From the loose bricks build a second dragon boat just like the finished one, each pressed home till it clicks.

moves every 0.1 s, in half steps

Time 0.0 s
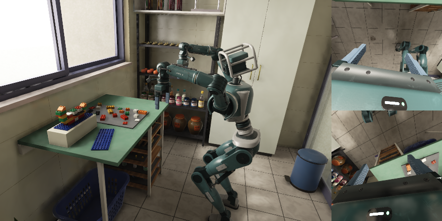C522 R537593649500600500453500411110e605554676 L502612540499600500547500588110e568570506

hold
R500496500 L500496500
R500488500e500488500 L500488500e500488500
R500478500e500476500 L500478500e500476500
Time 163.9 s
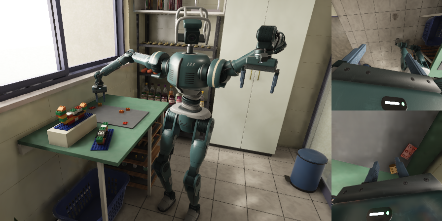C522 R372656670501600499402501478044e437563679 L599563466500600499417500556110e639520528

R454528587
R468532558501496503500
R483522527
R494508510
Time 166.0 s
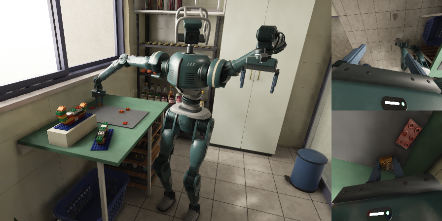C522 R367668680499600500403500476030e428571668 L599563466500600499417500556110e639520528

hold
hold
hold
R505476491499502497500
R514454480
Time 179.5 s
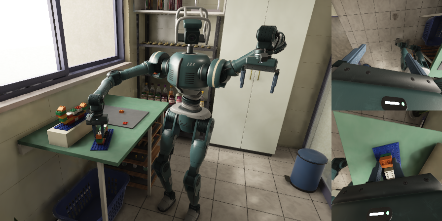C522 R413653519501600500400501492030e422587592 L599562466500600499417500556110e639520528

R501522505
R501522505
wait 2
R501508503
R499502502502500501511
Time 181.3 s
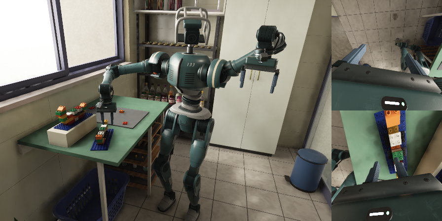C522 R420645546500600499400500493041e415582620 L599563466500600499417500556110e639521528

R537526621501502498500
R537526621
R535524619501502498500
R535524619501502498503
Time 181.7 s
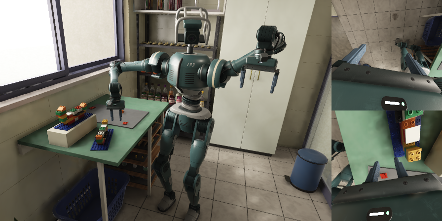C522 R427651571500600499400500494041e417579644 L599562466500600499417500556110e639521528

R535528617
R533534608501502498500
R525538583
R515538553
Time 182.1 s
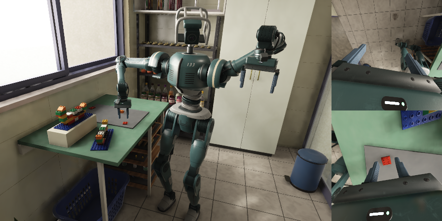C522 R434658594500600500400500495044e424572661 L599562466500600499417500556110e639521528

R507524523
hold
hold
R500500500
R500504500
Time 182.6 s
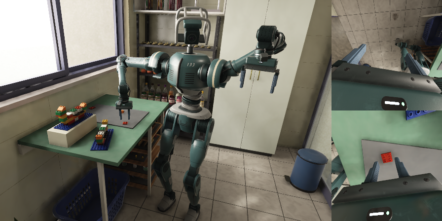C522 R435661597500600500400500495044e424572662 L599563466500600499417500556110e639521528

R500516500
R498530499500502500500
R497536501
R499534502
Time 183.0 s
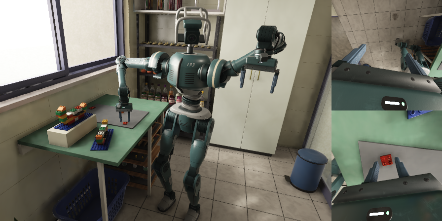C522 R435665596500600500400500496044e423574660 L599563466500600499417500556110e639521528

R502522501
hold
hold
R500500500500500500476
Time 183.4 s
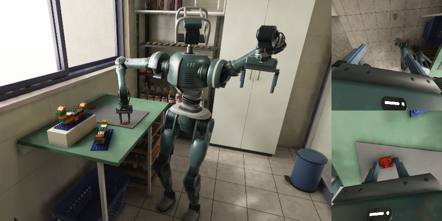C522 R435669597500600500400500496044e423575659 L599563466500600499417500556110e639521528

hold
hold
hold
hold
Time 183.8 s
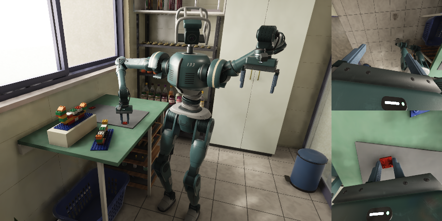C522 R435669597500600500400500496031e423575659 L599563466500600499417500556110e639521528

hold
R499476486
R500454465
R501448433
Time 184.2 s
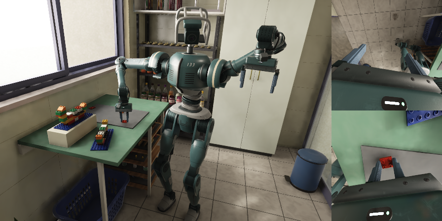C522 R435663592500600500400500496031e422575659 L599562466500600499417500556110e639521528

R501454402500498500500e472528427
R490460384e467526408
R477466383500498500500
R465468388500498500500
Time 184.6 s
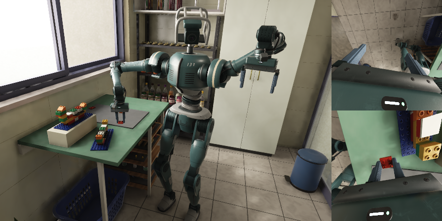C522 R432654568501600500400501495031e416580641 L599563465500600499417500556110e639521528

R454466390499498502500
R445466394
R439468396499498502500
R437470396
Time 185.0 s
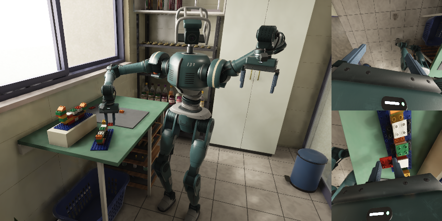C522 R420647545501600500400501493031e415583622 L599563466500600499417500556110e639521528

R440476403499498502500
R450496423
R466514449
R481518477
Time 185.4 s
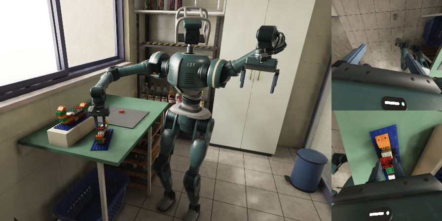C522 R411647531501600500400501493031e417584606 L599563465500600499417500556110e639521528

R494510494
hold
R502502501
hold
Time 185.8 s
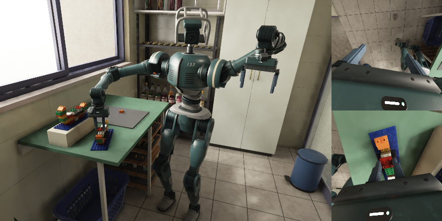C522 R411647531500600500400500493031e417584605 L599563466500600499417500556110e639521528

hold
R499508502
R499516502500498500500
R500518500
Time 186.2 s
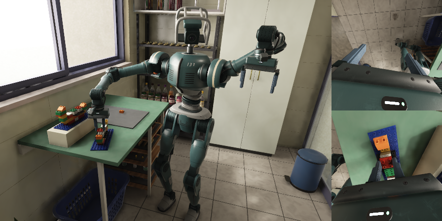C522 R411649531500600500400500492031e417585605 L599563466500600499417500556110e639521528

R500518500
R500516500
R500514500
R500512500
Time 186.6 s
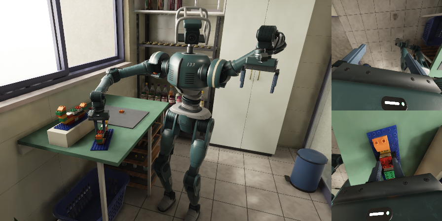C522 R411652531500600500400500492031e418586604 L599562466500600499417500556110e639521528

R502516501
R502520501
R501524503
R501526503
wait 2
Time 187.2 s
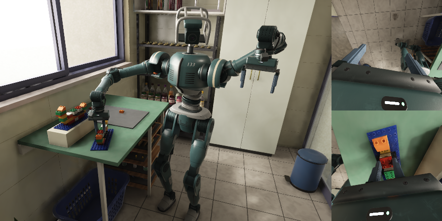C522 R411652531501600500400501492031e418586604 L599563466500600499417500556110e639521528

R499512502e498496499
R499500502
R499496502
hold
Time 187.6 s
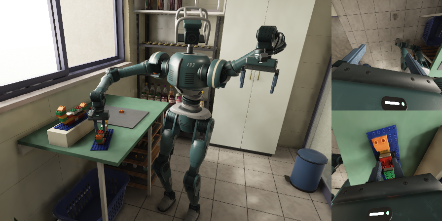C522 R411652531500600500400500492031e417585605 L598563465500600499417500556110e639521528

R501496498
R501498498
hold
hold
R500500500500502500500
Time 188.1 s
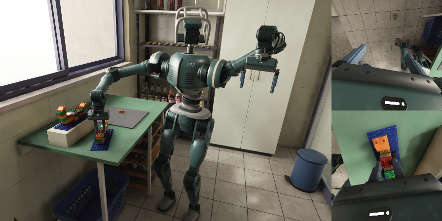C522 R411651531500600500400500492031e417585605 L599562466500600499417500556110e639521528

R502502501
R502506501
R500510500
R500512500
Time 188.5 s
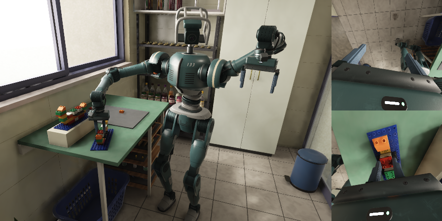C522 R411652531500600500400500493031e418585604 L599562466500600499417500556110e639521528

R500512500
R502518501
R502522501
hold
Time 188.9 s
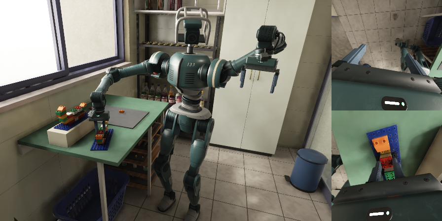C522 R411653531500600500400500493031e418586604 L599562466500600499417500556110e639521528

hold
R502518501501500498500
hold
hold
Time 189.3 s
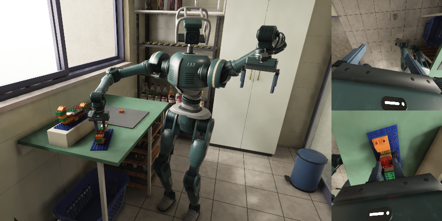C522 R411653531501600500400501493031e418586604 L599563466500600499417500556110e639521528

R499510502
R499502502499500502511
R497500501
hold
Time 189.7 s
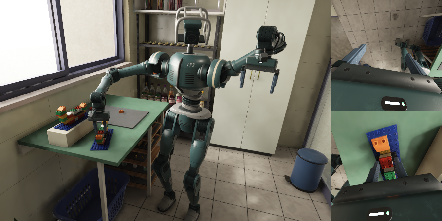C522 R411653531500600500400500493042e418586605 L599563466500600499417500556110e639521528

hold
R500494500
R501470503
R502446513500502500500
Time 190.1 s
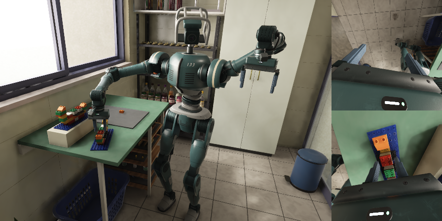C522 R411649531500600499400500493042e417585605 L598562465500600499417500556110e639521528

R510450553500506500500
R518470597501510498500
R521490620501512498500
R521504625501512498500
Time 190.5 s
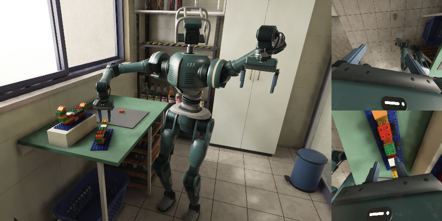C522 R414643552500600499400500500042e414580623 L598562466500600499417500556110e639521528

R517512627501512498500
R510512627501514498500
R500512628501514498500
R486512627501514498503
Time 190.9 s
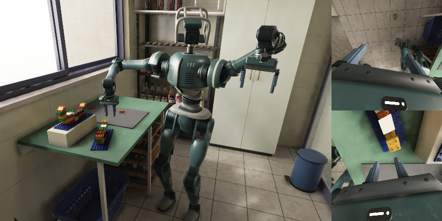C522 R415646579500600499400500509042e418576649 L599562466500600499417500556110e639521528

R472514623501516498500
R462512617500516500500
R450512614500514500500
R438514610500514500500
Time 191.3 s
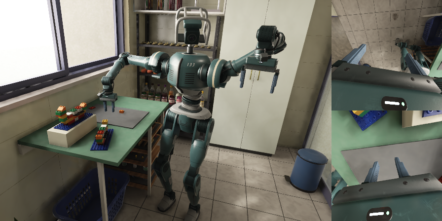C522 R406648604500600499402500520045e428567668 L599562466500600499417500556110e639521528

R426514603502514501500e532480540
R418512598502514501500e525488529
R415512594500514500500e514494515
R415512594500514500500e508498510
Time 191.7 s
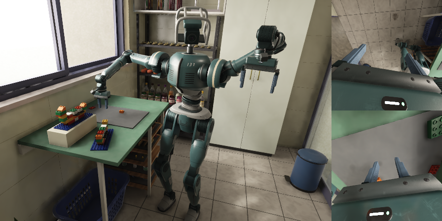C522 R389651625501600499405501531045e433564675 L599562466500600499417500556110e639521528

R414512593502514501500
R414512593502514501500
R414512593502514501500
R414512593501514503500
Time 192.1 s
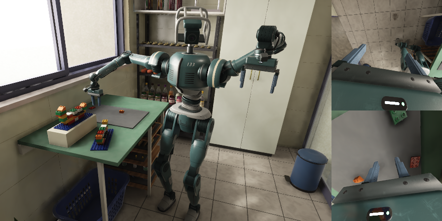C522 R373653642501600500408501539045e432565673 L599563466500600499417500556110e639520528

R417514590502514501500
R422518583502512501500
R437526565502510501500
R458534547
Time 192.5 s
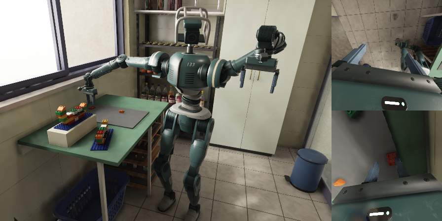C522 R356659660501600499412501548045e425571663 L598562466500600499417500556110e639520528

R477526523501502503500
R490510508
hold
hold
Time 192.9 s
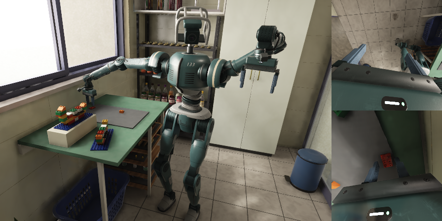C522 R354661662500600499412500548045e422575658 L599563466500600499417500556110e639520528

R503516502
R505532503
R504540500
R503534499
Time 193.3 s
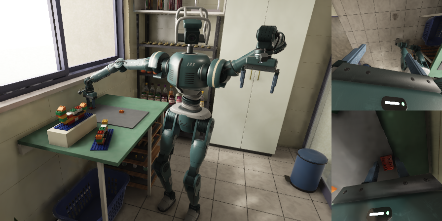C522 R355666662500600499412500548045e422578656 L599562466500600499417500556110e639520528

R500520500
hold
hold
R500500500500500500476
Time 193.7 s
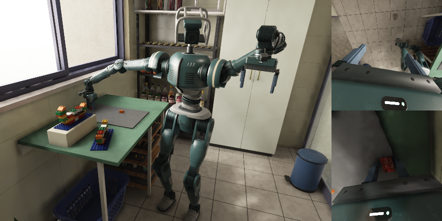C522 R355669662500600499412500548045e421580655 L599563466500600499417500556110e639520528

hold
R500502500
hold
hold
hold
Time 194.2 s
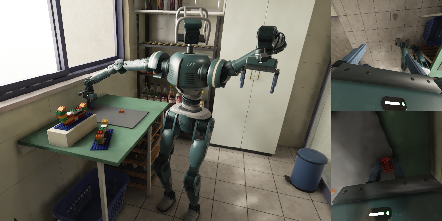C522 R355669662500600499413500548031e421580655 L599563466500600499417500556110e639520528

R513480489500498500500
R531460479501496498500
R555456468500492500500
R573466453498488499500
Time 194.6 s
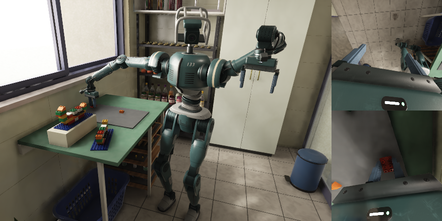C522 R361663659500600500411500546031e426570665 L599563466500600499417500556110e639520528

R584474439498486499500
R592478429499484497500
R592478418499482497500
R586478407498482496500
